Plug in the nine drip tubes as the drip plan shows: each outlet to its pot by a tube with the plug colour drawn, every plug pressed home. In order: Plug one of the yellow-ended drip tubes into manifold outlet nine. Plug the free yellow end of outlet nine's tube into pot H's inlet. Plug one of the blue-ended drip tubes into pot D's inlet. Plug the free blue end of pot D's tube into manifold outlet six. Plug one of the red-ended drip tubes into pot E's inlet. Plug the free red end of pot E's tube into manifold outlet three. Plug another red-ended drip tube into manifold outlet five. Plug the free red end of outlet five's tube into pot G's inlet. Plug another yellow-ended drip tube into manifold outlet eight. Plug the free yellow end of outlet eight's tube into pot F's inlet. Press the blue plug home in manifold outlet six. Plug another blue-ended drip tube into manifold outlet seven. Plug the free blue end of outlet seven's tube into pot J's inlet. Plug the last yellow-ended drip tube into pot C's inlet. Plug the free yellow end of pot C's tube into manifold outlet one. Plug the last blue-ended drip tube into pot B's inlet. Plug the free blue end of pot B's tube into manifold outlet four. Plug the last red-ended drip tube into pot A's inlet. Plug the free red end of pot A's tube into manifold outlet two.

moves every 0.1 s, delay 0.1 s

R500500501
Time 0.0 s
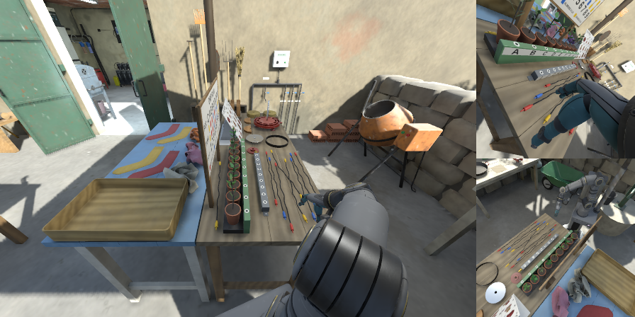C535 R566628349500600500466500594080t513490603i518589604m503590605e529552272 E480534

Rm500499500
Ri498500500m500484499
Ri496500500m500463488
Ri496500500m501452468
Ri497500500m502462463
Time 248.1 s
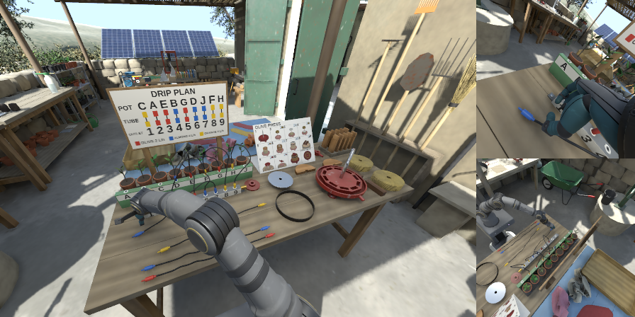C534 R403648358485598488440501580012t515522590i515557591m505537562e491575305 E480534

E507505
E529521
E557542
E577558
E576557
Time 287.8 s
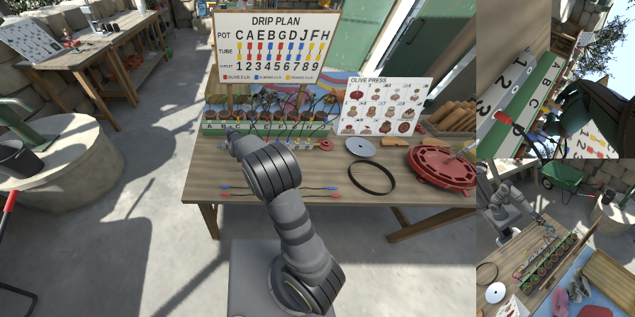C550 R498638398545545577414498552012t514522591i514556591m506537562e515566290 E501550

R549498462481518523500
R561501474482522525500
R568503480483525526500
R571504484485527525500
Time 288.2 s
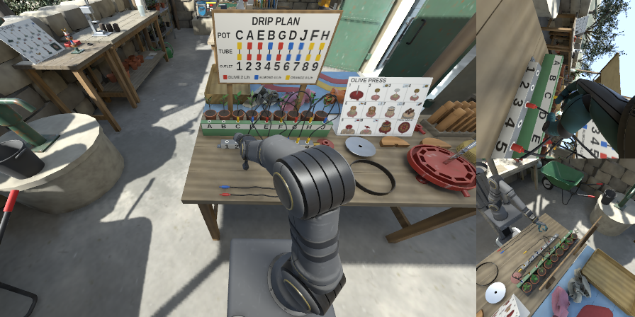C550 R510637384542569559425490565012t514522591i514556591m506537562e526557280 E501550

R572506487485528525500
R571510492486529524500
R571514496486529524500
R570518500487529524500
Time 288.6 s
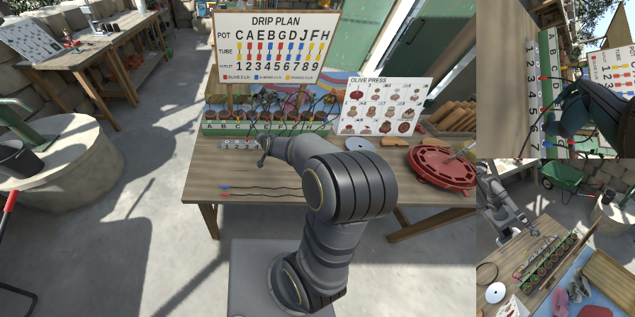C550 R531640378534587535451485586012t514522591i514556591m506537562e535555278 E501550

R569521503488529525500
R568524504489529525500
R565525504490528525500
R558528503491525523500
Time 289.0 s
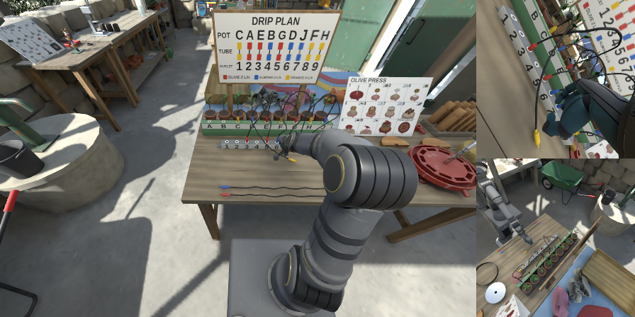C550 R552646378518597514483489598012t514522591i514556591m506537562e545557283 E501550

R550530502492522521500
R537527502494517516500
R526521501496512511500
R515513501498507506500
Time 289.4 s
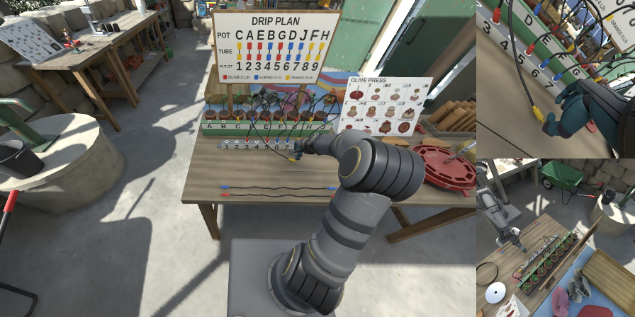C550 R567655378496600503510498600012t514522591i514556591m506537562e556562290 E501550

R508507500499503503500
hold
hold
hold
